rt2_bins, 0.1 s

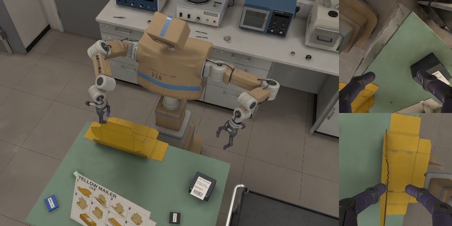R 444 -233 1146, -10 -1 -99, -99 -6 10, 30, tips 0 -23 146, 0 23 146. L 325 403 1061, 22 -27 -94, 77 64 0, 66, tips 0 42 146, 0 -41 147. Base. Camera 1286 408 2506, -58 -19 -79, -32 95 1

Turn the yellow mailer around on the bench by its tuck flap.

0 128 128 128 128 128 128 195 128 128 128 128 128 128 128 128 128 128 128 128 122 128 128 128 128 128 128 127 126 128
